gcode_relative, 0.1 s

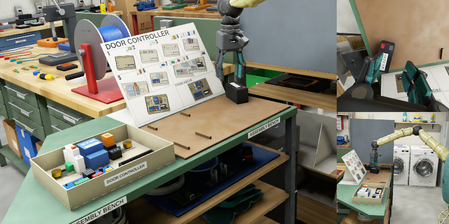R 870 -448 112, 8 0 -100, 48 88 4, 59. Camera -14 570 487, 72 -59 -35, -66 -75 -10

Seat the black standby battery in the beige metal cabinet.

G91 G1 X2.2 Y-9.0 Z-4.2 A-0.2 B1.3 C1.1 S58.5
